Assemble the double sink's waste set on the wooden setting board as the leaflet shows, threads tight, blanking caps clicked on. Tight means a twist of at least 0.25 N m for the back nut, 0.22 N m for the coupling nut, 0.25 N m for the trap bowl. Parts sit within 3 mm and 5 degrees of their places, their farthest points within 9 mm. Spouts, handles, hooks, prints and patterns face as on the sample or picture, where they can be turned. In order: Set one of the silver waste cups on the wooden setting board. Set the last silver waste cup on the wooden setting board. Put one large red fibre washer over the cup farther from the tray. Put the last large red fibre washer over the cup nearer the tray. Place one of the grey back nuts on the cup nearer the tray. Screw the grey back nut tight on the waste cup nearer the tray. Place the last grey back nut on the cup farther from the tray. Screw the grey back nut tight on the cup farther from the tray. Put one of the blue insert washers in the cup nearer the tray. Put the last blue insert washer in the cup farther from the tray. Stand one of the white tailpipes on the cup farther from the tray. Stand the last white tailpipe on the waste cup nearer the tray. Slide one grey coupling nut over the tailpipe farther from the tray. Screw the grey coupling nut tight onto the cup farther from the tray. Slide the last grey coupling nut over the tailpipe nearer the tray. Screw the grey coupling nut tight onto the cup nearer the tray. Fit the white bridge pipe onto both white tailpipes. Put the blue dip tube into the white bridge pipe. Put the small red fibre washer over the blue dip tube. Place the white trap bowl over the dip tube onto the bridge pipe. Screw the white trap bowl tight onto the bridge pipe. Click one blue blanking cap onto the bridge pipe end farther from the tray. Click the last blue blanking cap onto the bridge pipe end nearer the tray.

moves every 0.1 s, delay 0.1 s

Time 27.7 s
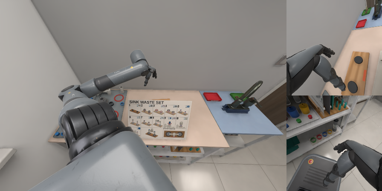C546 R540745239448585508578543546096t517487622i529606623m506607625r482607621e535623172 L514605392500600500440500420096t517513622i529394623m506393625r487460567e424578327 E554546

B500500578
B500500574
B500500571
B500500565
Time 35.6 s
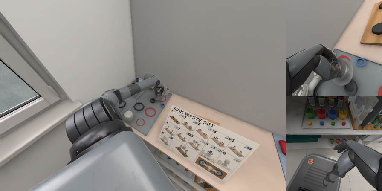C546 R540745239448585508578543546096t517487622i529606623m506607625r482607621e535623172 L542660413500600501409500459030t516477623i526431624m506430624r487459557e462594339 E554546

L535495470499518500500m500523490r500498499
L536494470499518500500
L536495470500518500500
L536494470500518500500
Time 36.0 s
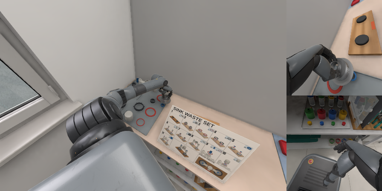C546 R540745239448585508578543546096t517487622i529606623m506607625r482607621e535623172 L557658400499600500401499486030t516477623i526431624m506430624r486457556e470595340 E554546

L535495470500517500500
L535495470500517500500
L535495470500518500500
L536494470500518500500
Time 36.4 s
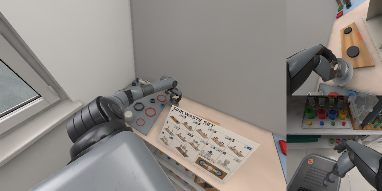C546 R540745239448585508578543546096t517487622i529606623m506607625r482607621e535623172 L573656387499600501401499512030t516477623i526431624m506430624r486457556e481594340 E554546

L535495470500518500500
L535495471500517500500
L533497472500516500500
L527502477500514500500
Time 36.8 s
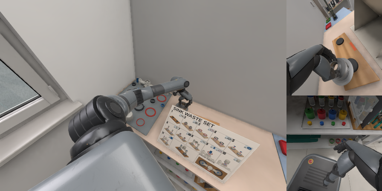C546 R540745239448585508578543546096t517487622i529606623m506607625r482607621e535623172 L588654374500600501407499538030t516477623i526431624m506430624r486457556e495592339 E554546

L517510485500509500500
L508512493500505500500
L502509498
L500505500
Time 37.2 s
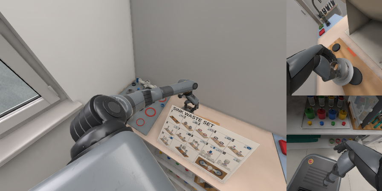C546 R540745239448585508578543546096t517487622i529606623m506607625r482607621e535623172 L594658369499600501413499549030t516477623i526431624m506430624r486457556e503591336 E554546

Lt508456481i498523492
L500501500
hold
hold
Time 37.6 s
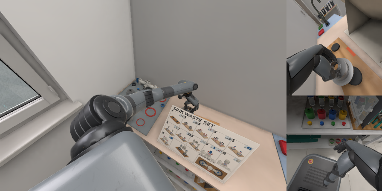C546 R540745239448585508578543546096t517487622i529606623m506607625r482607621e535623172 L594659369500600501413499549030t518478623i526431624m506430624r486457556e503591336 E554546

hold
L500499499
hold
L500500500
hold
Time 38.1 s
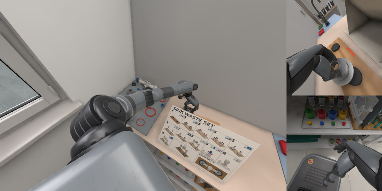C546 R540745239448585508578543546096t517487622i529606623m506607625r482607621e535623172 L595659368500600501413499549030t518478623i526431624m506430624r486457556e503591336 E554546

hold
L492504498499500500500
L485508497
L479511498499500500500e478507504
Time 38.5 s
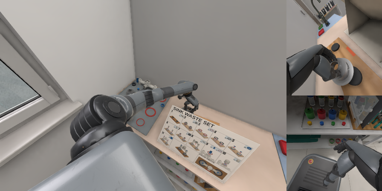C546 R540745239448585508578543546096t517487622i529606623m506607625r482607621e535623172 L592661368499600500413499549030t518478623i526431624m506430624r486457556e500593336 E554546

L481510498499500500500
L485511498
R500500500 L492509498
hold
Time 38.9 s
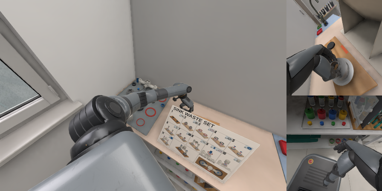C546 R540745239448585508578543546096t517487622i529606623m506607625r482607621e535623172 L586665367499600499413500549030t518478623i526431624m506430624r486457556e494595336 E554546

L501501499
hold
hold
Lt505456481
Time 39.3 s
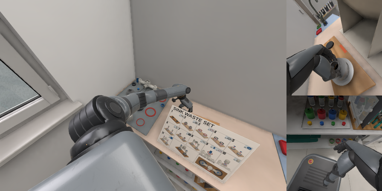C546 R540745239448585508578543546096t517487622i529606623m506607625r482607621e535623172 L585666367499600499413500549030t518478623i526431624m506430624r486457556e494596336 E554546

L499499500
L499500500
L499502500
L500504500
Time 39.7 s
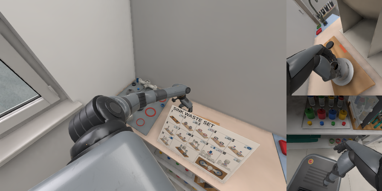C546 R540745239448585508578543546096t517487622i529606623m506607625r482607621e535623172 L585667367499600499413500549030t517478623i526431624m506430624r486457556e494596336 E554546

L500504500
L500504500
L500505500
L500505500
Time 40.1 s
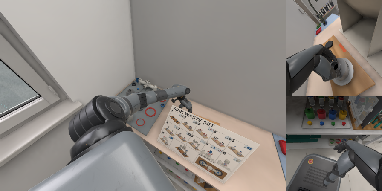C546 R540745239448585508578543546096t517487622i529606623m506607625r482607621e535623172 L585669367499600499413500549030t517478623i526431624m506430624r486457556e495596336 E554546

L500504500
L500504500
L500504500
L500503500
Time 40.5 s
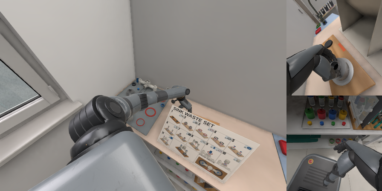C546 R540745239448585508578543546096t517487622i529606623m506607625r482607621e535623172 L585670367499600499413500549030t518478623i526431624m506430624r486457556e496596335 E554546

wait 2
L500502500t502476494i499512497m500512496
L500500500t499500500i500501500m500501500
Lt500501500i500499500m500499500
L499498500t500501500i500498500m500498500
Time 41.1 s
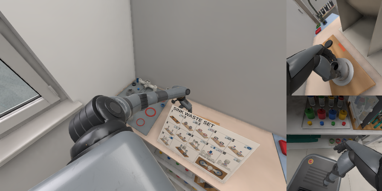C546 R540745239448585508578543546096t517487622i529606623m506607625r482607621e535623172 L585670367499600499413500549034t517480624i526430625m506429625r486457556e496596335 E554546

L499488500t500501500i500498500m500498500
L496477503500499500500t500501500i500498500m500498500
L481475512500492500500t500507500i501492500m500492500r500501504
L466481521500486500500t500510500i501489500m500489500r500503506
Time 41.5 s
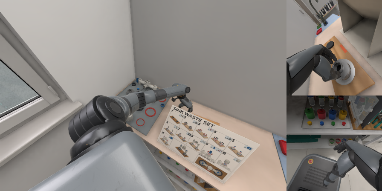C546 R539745239448585508578543546096t517487622i529606623m506607625r482607621e534623172 L582663369499600499410500545040t517482624i526426625m506425625r486457557e489596338 E554546

L456489527499482500500t500508500m500492500r500502507
L453496529499481500500t500503500r500501506
L454500529500481500500i500499500r500500504
L455500529500482500500r500500503
